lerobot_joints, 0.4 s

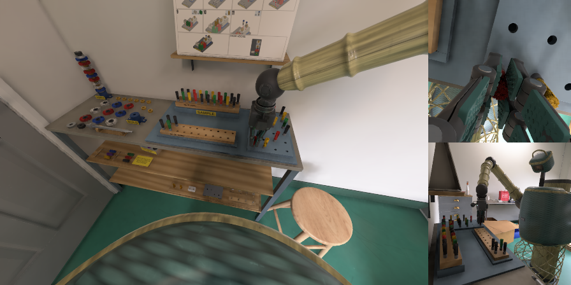R joints 143 23 45 124 -53 -55 66, 564 -38 66, 0 0 -100, 5 -100 0, 9. Torso joints 418. Base. Camera 128 20 486, 66 17 -73, 25 -97 0
{"j1.pos": 142.6, "j2.pos": 23.2, "j3.pos": 44.9, "j4.pos": 123.6, "j5.pos": -53.1, "j6.pos": -54.6, "j7.pos": 65.8, "grip.pos": 8, "t1.pos": 417.6, "forward.pos": 0.0, "left.pos": 0.0, "turn_left.pos": 0.0}

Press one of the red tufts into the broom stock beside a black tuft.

{"j1.pos": 143.7, "j2.pos": 21.1, "j3.pos": 49.0, "j4.pos": 120.0, "j5.pos": -48.7, "j6.pos": -58.5, "j7.pos": 65.4, "grip.pos": 0, "t1.pos": 418.2, "forward.pos": 0.0, "left.pos": 0.0, "turn_left.pos": 0.0}
